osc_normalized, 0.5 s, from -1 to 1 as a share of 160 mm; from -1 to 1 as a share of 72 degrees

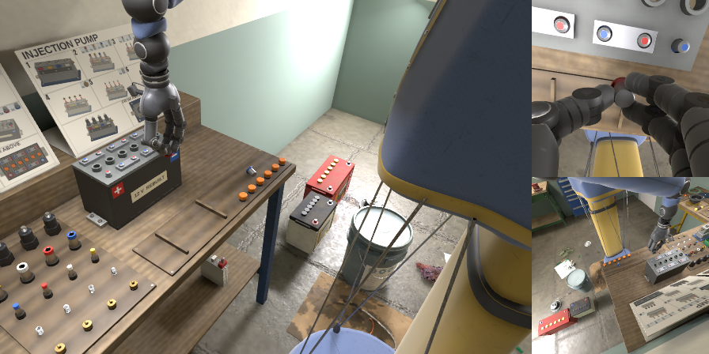R 700 46 1017, -2 -5 -100, -2 -100 5, 7, tips 0 -16 176, 15 14 179, -15 13 178. Base. Camera 167 704 1565, 28 -74 -61, -91 -41 9

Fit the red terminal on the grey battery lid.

[0.378, 0.729, 0.084, 0.000, 0.000, 0.000, 1.00, 0.000, 0.017, -0.006, 0.000, -0.008, -0.006, 0.000, -0.006, -0.006, 0.000, 0.000, 0.000]
